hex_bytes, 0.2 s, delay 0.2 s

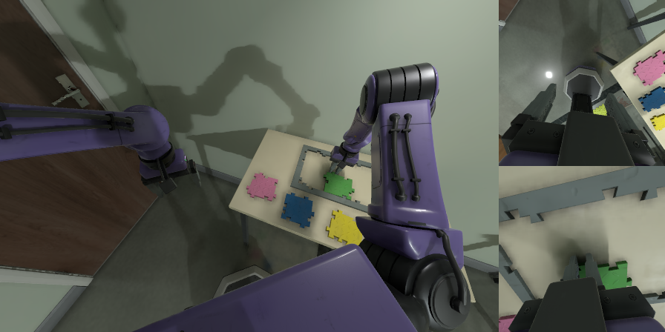R 393 620 454, 0 100 1, 92 1 -39, 17. L -200 412 243, 0 100 0, 95 0 31, 94. Base. Camera 638, 0 79 61, 100 0 0

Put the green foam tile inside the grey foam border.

800800800800800800AC2800800800800800800000800800800
